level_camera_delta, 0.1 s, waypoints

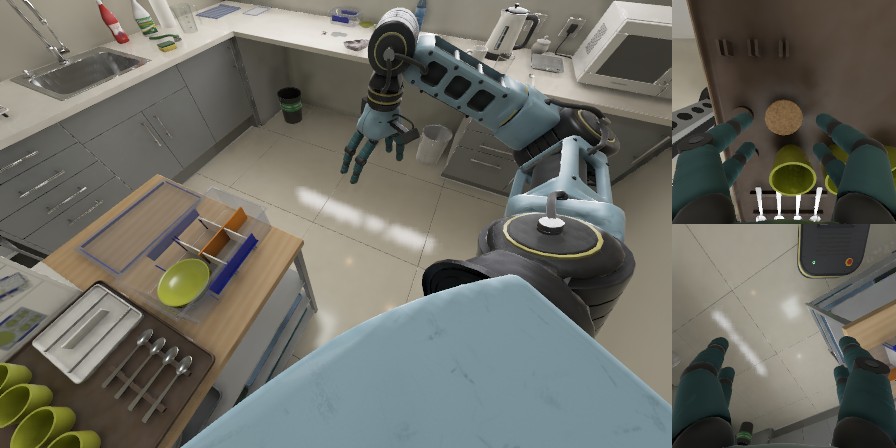R 84 346 401, 0 100 0, -83 0 -55, 112, tips 19 -66 131, 19 66 131, -19 66 131, -19 -66 131. L -476 513 -185, 0 100 0, -89 0 45, 66, tips 18 41 131, 19 -41 131, -19 -41 131, -19 42 131. Base. Camera 577, 0 83 56, 100 0 0

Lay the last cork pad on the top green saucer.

R501500500500500500500r500500500 L500530500500500500491t500495500i500509500m500508500r500491500 B500500500
